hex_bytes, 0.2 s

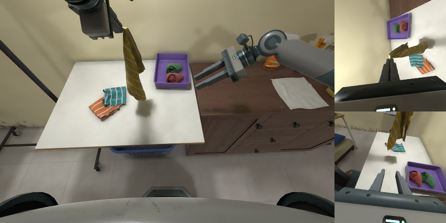R 127 432 434, -77 64 0, 0 0 100, 40. L -147 223 447, 0 71 70, 7 70 -71, 2. Base. Head 0 56. Camera 1445, 0 83 56, 100 0 0

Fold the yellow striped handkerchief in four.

8578128548068D07FAB0D8DC8817EB7EB80D83DFAF800800800800800
